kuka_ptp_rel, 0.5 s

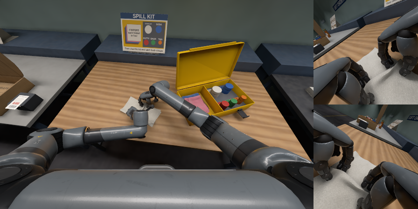R joints 41 12 -46 70 63 -58 -25, 558 90 19, -18 11 -98, 37 93 3, 26, tips 17 25 124, 25 65 124, 6 69 124, -13 40 67. L joints 31 44 -78 113 3 -96 138, 476 135 19, 20 -9 -98, -60 -80 -5, 23, tips 17 -26 124, 25 -66 124, 6 -65 125, -13 -40 66. Torso joints 712. Base. Head 0 55. Camera 121 0 656, 57 0 -82, 0 -100 0

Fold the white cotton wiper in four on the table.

R: PTP_REL {A1 -0.03, A2 0.03, A3 0.01, A4 0.06, A5 0.00, A6 -0.01, A7 0.01}
R: GRIP(9.8)
R: SET_thumb({thumb_x 0.1, thumb_y 7.1, thumb_z 0.1})
R: SET_index({index_x -0.6, index_y -6.2, index_z 0.1})
R: SET_middle({middle_x 0.0, middle_y -5.4, middle_z 0.2})
L: GRIP(4.5)
L: SET_thumb({thumb_x -0.2, thumb_y -7.9, thumb_z 0.2})
L: SET_index({index_x -1.6, index_y 8.0, index_z 0.5})
L: SET_middle({middle_x 0.0, middle_y 7.2, middle_z 0.3})
